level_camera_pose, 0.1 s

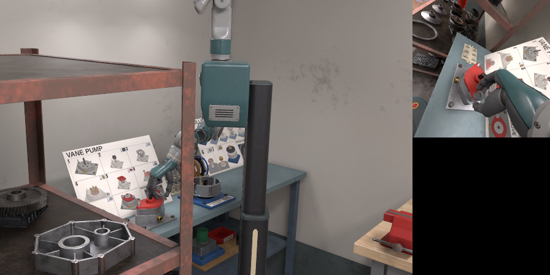R -157 612 1639, -1 100 2, -88 0 -48, 28, tips 16 24 125, 25 67 126, 6 67 125, -10 42 57, -21 41 52. Base. Camera 706, 1 23 97, 100 -3 0
R461653660499600502412500452028t500500500i500500500m500500500r500500500l500500500 B500500500

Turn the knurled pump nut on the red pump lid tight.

R461653660499600501443500418033t499499500i499503500m500504500r500499507l500498505
